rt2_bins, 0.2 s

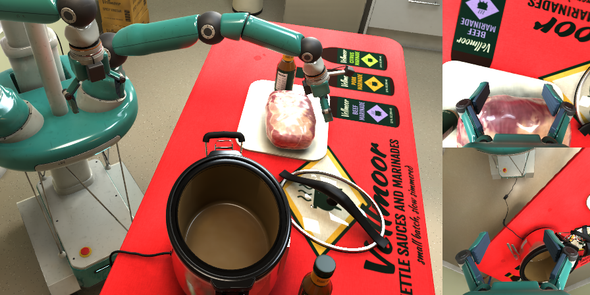R 437 33 334, 0 0 -100, 0 100 0, 96. L 525 712 91, 22 32 -92, 83 -55 0, 94. Camera 1233 -159 970, -59 40 -70, 53 85 3

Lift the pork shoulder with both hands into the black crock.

0 128 128 114 128 128 128 0 129 128 114 128 128 128 4
